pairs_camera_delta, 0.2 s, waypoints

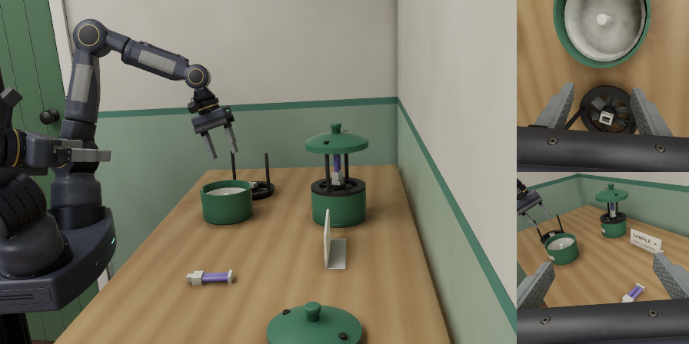R -311 -40 995, 75 1 67, 65 18 -73, 110. L -99 -57 1551, 32 94 9, -84 24 48, 63. Camera 526, -8 -96 -27

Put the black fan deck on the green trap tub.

R: position x=+0 y=+0 z=+0 | L: position x=+3 y=-2 z=+9 rotation rx=+3.8 ry=+8.4 rz=+2.5
